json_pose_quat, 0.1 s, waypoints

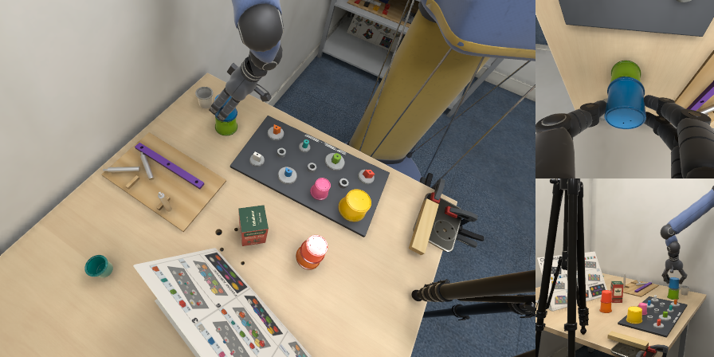R 195 -779 121, -21 -42 -88, 90 -43 -1, 56, tips 0 -40 176, 15 39 178, -15 39 178. Base. Camera 831 -669 783, -49 4 -87, -4 100 7
{"arm": {"position": [0.195, -0.779, 0.121], "rotation": [0.125, 0.820, 0.519, -0.207], "gripper": 0.056, "thumb": [0.000, -0.040, 0.176], "index": [0.015, 0.039, 0.178], "middle": [-0.015, 0.039, 0.178]}, "base": [0.000, 0.000, 0.000]}

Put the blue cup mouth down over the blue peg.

{"arm": {"position": [0.240, -0.730, 0.144], "rotation": [0.149, 0.754, 0.610, -0.193], "gripper": 0.042, "thumb": [0.000, -0.030, 0.175], "index": [0.015, 0.033, 0.177], "middle": [-0.015, 0.031, 0.177]}}
